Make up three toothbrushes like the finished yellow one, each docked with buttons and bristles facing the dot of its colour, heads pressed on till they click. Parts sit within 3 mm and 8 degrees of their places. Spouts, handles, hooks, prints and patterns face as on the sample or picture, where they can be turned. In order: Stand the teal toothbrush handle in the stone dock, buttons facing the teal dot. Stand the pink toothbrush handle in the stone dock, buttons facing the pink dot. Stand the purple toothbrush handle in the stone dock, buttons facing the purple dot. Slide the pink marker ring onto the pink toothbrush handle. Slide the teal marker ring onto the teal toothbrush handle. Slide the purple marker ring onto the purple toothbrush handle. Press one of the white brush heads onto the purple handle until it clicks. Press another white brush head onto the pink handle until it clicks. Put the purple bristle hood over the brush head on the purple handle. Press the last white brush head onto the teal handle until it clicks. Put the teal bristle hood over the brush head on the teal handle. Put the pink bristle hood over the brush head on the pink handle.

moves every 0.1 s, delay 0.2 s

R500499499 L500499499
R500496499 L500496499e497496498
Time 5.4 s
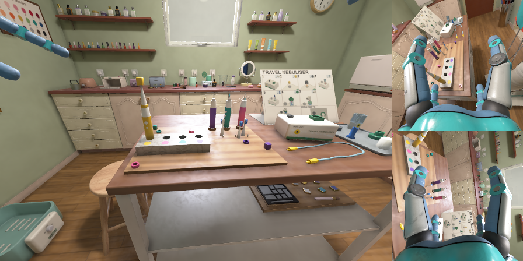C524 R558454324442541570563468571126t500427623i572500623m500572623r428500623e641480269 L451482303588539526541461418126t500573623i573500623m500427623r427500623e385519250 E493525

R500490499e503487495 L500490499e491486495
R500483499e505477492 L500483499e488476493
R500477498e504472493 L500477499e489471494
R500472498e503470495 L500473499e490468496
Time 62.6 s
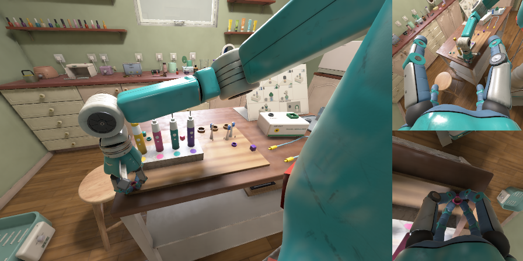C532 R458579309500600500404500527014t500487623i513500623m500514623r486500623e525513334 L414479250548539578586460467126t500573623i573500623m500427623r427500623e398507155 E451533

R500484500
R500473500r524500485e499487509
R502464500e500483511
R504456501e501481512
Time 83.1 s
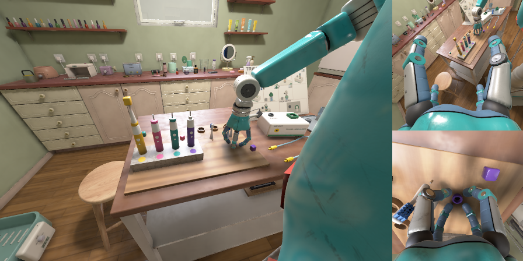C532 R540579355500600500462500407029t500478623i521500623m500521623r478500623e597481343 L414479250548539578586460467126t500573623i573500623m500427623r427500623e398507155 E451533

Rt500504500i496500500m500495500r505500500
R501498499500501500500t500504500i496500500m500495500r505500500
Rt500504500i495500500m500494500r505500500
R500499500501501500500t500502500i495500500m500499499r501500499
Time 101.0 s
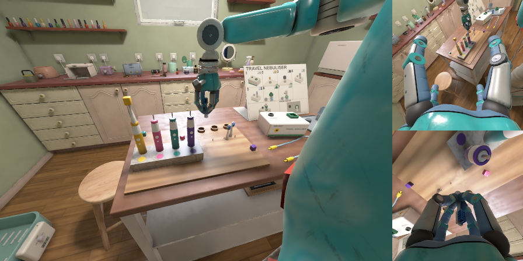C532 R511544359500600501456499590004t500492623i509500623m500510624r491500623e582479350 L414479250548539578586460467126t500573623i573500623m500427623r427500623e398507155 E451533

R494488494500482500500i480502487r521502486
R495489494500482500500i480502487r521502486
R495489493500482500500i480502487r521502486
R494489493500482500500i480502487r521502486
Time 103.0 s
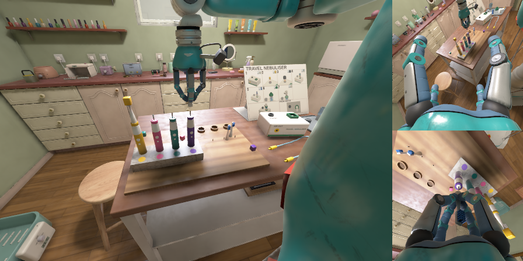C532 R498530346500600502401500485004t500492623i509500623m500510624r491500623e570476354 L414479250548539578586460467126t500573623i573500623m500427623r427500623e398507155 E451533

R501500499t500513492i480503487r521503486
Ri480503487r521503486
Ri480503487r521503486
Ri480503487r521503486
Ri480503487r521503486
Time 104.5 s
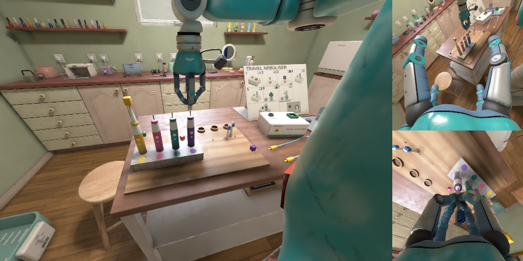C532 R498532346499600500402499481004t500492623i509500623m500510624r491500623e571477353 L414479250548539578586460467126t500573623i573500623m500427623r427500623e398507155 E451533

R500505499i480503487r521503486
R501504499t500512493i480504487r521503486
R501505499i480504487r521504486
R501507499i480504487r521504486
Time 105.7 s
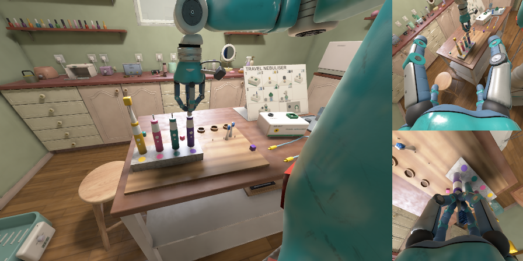C532 R497538346497600500402497480004t500493623i509500623m500510623r492500623e571480353 L414479250548539578586461467126t500573623i573500623m500427623r427500623e398507155 E451533

hold
hold
hold
R501498499t500510494i485500491m500483490r515500491
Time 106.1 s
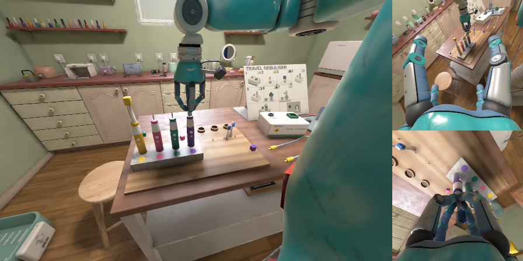C532 R497537346497600500402498480004t500493623i509500623m500511624r492500623e571480353 L414479250548539578586460467126t500573623i573500623m500427623r427500623e398507155 E451533

Rt500503499i495500498m500495498r505500498
Rt500499500i501500500m500501500r499500500
Rt500498500i502500500m500502500r498500500
Rt500497499i503500499m500503499r497500499
Rt500495499i504500499m500504499r496500499
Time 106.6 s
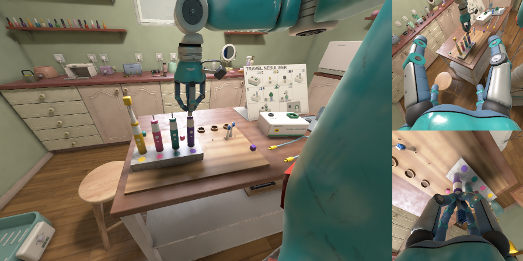C532 R498537346497600500402497480008t500491624i511500624m500513624r490500624e571480353 L414479250548539578586460467126t500573623i573500623m500427623r427500623e398507155 E451533

Rt500492500i507500500m500506500r493500500
Ri506500500m500504500
R501499500
hold
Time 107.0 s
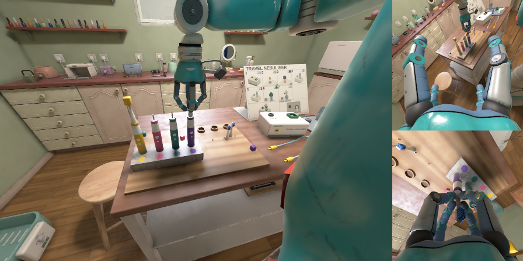C532 R498537346497600500402497480016t500486623i514500623m500516623r487500623e571480353 L414479250548539578586460467126t500573623i573500623m500427623r427500623e398507155 E451533

R501497499
R501491499
R500483500
R500473500
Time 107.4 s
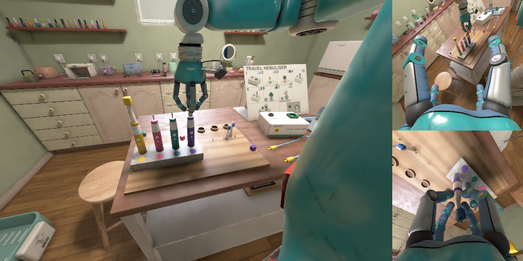C532 R498536346497600500402498480022t500482623i518500623m500518623r482500623e571479353 L414479250548539578586460467126t500573623i573500623m500427623r427500623e398507155 E451533

R502466502
R508467511499501499500
R514477520
R520498528500501500500
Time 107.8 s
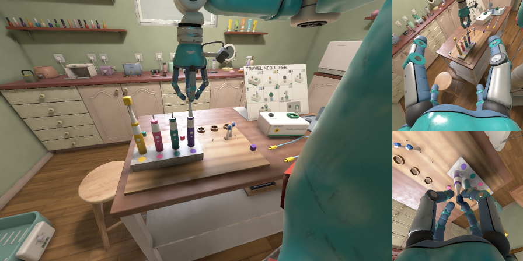C532 R498524347497600500402497480022t500482623i518500623m500518623r482500623e573473353 L414479250548539578586460467126t500573623i573500623m500427623r427500623e398507155 E451533

R525517533500502500500t500499500m500501500r499500500
R529526532500502499500
R532528528500502499500
R535528522500502499500
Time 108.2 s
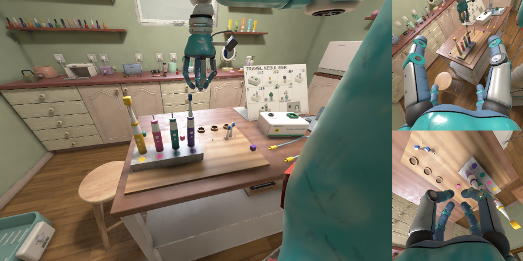C532 R506524358498600499402498482022t500482623i518500623m500518623r482500623e579470352 L414479250548539578586460467126t500573623i573500623m500427623r427500623e398507155 E451533

R539528516501502500500
R541527510501502500500
R541526506500502499500
R536526503500502499500
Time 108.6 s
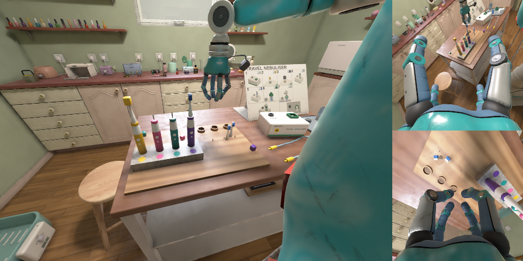C532 R523539369499600500401499485024t500481623i518500623m500519623r481500623e592468346 L414479250548539578586460467126t500573623i573500623m500427623r427500623e398507155 E451533

R530526501
R521525500500501500500
R512521500500501500500
R505516499
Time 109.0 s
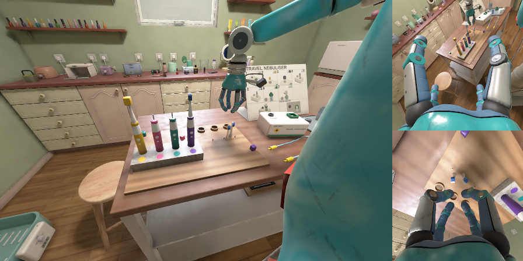C532 R538551371500600500401500487024t500481623i518500623m500519623r481500623e598467343 L414479250548539578586460467126t500573623i573500623m500427623r427500623e398507155 E451533

R501510499500501500500
R500504499
hold
hold
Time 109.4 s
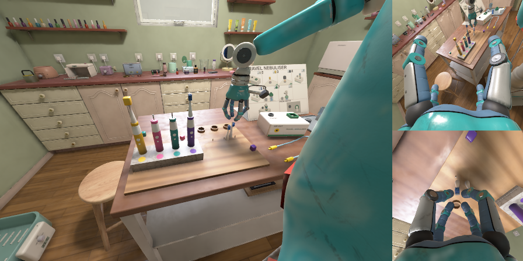C532 R540558371500600499401500489024t500481623i518500623m500519623r481500623e598470343 L414479250548539578586460467126t500573623i573500623m500427623r427500623e398507155 E451533

hold
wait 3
R500505500
R500512501501500500500
R501520500
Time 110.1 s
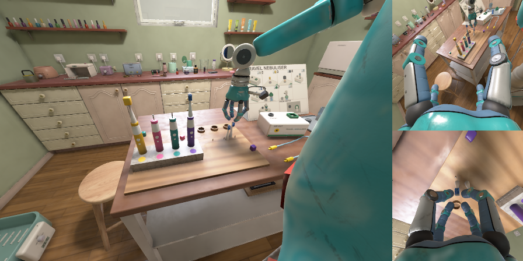C532 R540558371500600500401500489024t500481623i518500623m500519623r481500623e598470344 L414479250548539578586461467126t500573623i573500623m500427623r427500623e398507155 E451533

R501525499
R501525499
R501523500
R500517500501498501500e496510501
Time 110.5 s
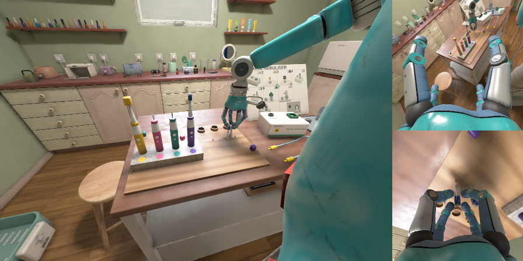C532 R540568371500600500401500489024t500481623i518500623m500519623r481500623e596476344 L414479250548539578586460467126t500573623i573500623m500427623r427500623e398507155 E451533

R500512499501497500500t500504500i497500501m500495500r505500500e495506502
R500505500500499500500t500505500i496500501m500494500
Rt500505500i496500500r506500500
R501498500500501500500t500505500i494500500m500494500r506500500
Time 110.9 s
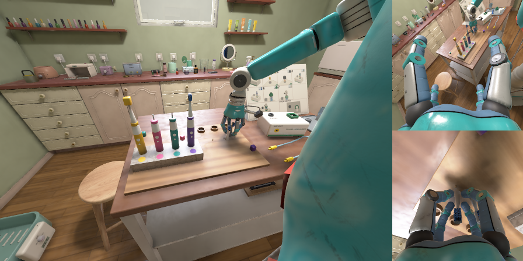C532 R540575371500600501401500487018t500484623i517500624m500516624r484500624e594481345 L414479250548539578586460467126t500573623i573500623m500427623r427500623e398507155 E451533

Rt500505500i494500500m500494500r506500500
R500499499500501500500t500505500i494500500m500494500r506500500
Rt500505500i494500499m500493499r506500499
R500499499500501500500t500503498i495500497m500494497r505500497
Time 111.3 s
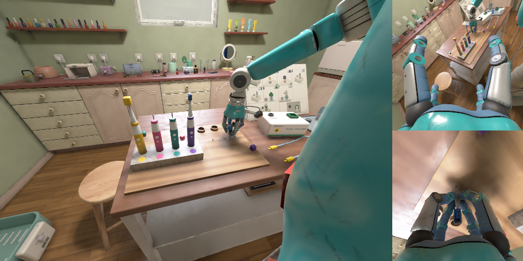C532 R540575371500600501401500488008t500489624i512500624m500511624r489500624e594481345 L414479250548539578586460467126t500573623i573500623m500427623r427500623e398507155 E451533

Rt500508495i487500493m500486492r513500492
Rt500513491i480500487m500479486r520500486
Rt500515491i478500486m500478485r522500486
R501498500i479500486r521500486
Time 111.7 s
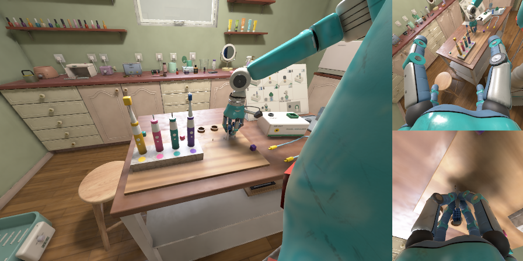C532 R540575371500600501401500489005t500490623i510500623m500509624r491500623e594481345 L414479250548539578586460467126t500573623i573500623m500427623r427500623e398507155 E451533

R501492500r520500487
R500483500
R499472500500503500500
R498463500500506500500
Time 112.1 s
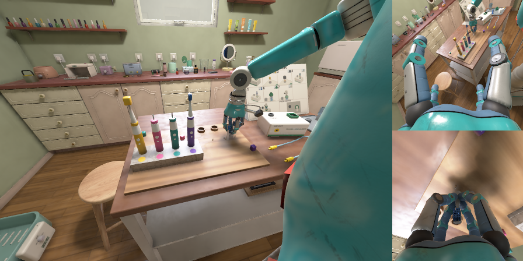C532 R540572371500600500401500489004t500491623i510500623m500509623r492500623e595479344 L414479250548539578586460467126t500573623i573500623m500427623r427500623e398507155 E451533

R494456499500509500500
R488452498500510500500
R480455497500510500500
R471460497500510500500
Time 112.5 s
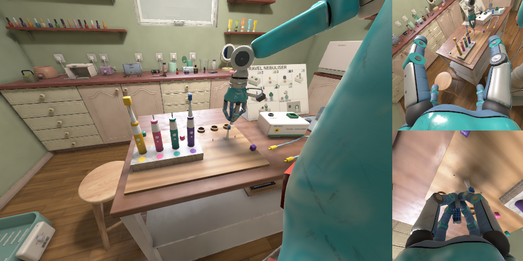C532 R537554371500600501400500501004t500491623i510500623m500509623r492500623e597468344 L414479250548539578586461467126t500573623i573500623m500427623r427500623e398507155 E451533

R462469496500510500500
R456477494500510500500
R452482492500510500500
R452484489500510501500
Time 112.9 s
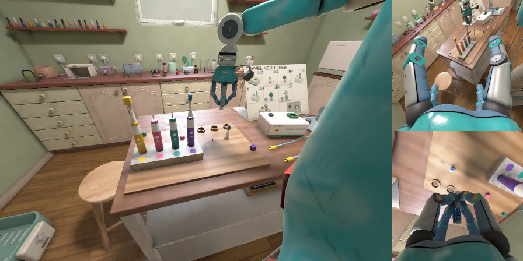C532 R521540368500600501401500516004t500491623i510500623m500509623r492500623e589470348 L414479250548539578586461467126t500573623i573500623m500427623r427500623e398507155 E451533

R454485484500510501500
R455485481501510500500
R456484477500510500500
R458484475500510500500
